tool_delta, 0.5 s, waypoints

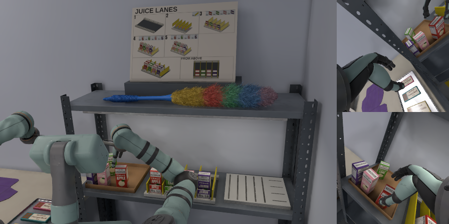R -239 513 1044, -33 94 13, 9 -10 99, 64, tips 13 1 104, 18 77 105, 3 77 105. L -487 461 967, 0 100 0, -12 0 -99, 48, tips 12 -9 104, 17 -70 105, 4 -70 105. Base. Camera 648, -1 29 96, 100 4 0

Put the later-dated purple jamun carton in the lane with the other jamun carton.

R612546565497530531500i500500500m500500500 L499500500500500500501t500500500i500500500 B500500500
